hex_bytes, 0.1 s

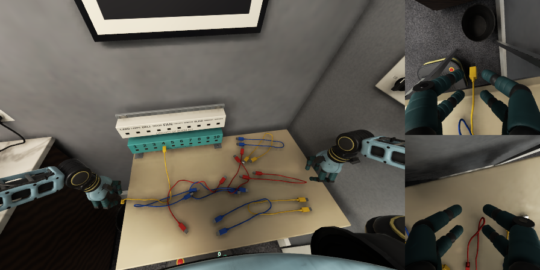R 472 596 281, 1 100 0, -6 0 -100, 30, tips 18 -23 131, 19 23 131, -19 23 131, -19 -23 131. L -366 642 198, 8 100 -1, 8 0 100, 25, tips 19 21 131, 19 -20 131, -19 -20 131, -19 20 131. Base. Camera 1449, 0 77 63, 100 0 0

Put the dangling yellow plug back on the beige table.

800800800800800800BA380080080080080080080080080080080080081E80283C7FA76D7F3C17800800800800800800800800800800800800800800800
